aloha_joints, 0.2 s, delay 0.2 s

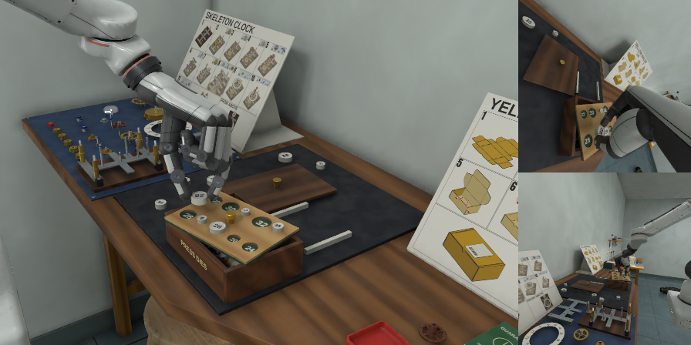R joints -18 -8 131 -69 63 54, 484 -18 125, -15 -30 -94, 87 -49 2, 9, tips 21 45 177, 22 89 179, 10 62 96, -14 58 85, -30 57 77. Torso joints 469. Base. Camera 178 -754 555, 44 78 -45, 87 -49 1
[-0.309, -0.146, 2.291, -1.201, 1.103, 0.950, 0.07, 0.021, 0.045, 0.177, 0.022, 0.089, 0.179, 0.010, 0.062, 0.096, -0.014, 0.058, 0.085, -0.030, 0.057, 0.077, 0.469, 0.000, 0.000, 0.000]

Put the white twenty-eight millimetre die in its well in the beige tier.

[-0.339, -0.157, 2.329, -1.195, 1.114, 0.977, 0.00, 0.022, 0.051, 0.175, 0.022, 0.084, 0.177, 0.009, 0.062, 0.095, -0.014, 0.059, 0.085, -0.030, 0.057, 0.078, 0.469, 0.000, 0.000, 0.000]
